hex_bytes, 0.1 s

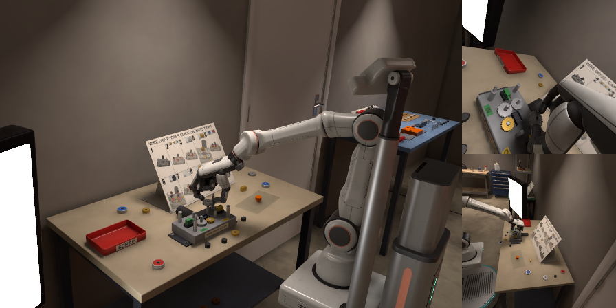R -42 703 1409, -5 100 2, -97 -6 25, 16, tips 24 40 155, 24 92 157, 9 63 90, -14 61 80, -32 60 72. Base. Camera 794, 2 34 94, 100 -6 0

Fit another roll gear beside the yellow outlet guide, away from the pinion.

800800800800800800FCF800800800800800800800800800800800800800800800800800800
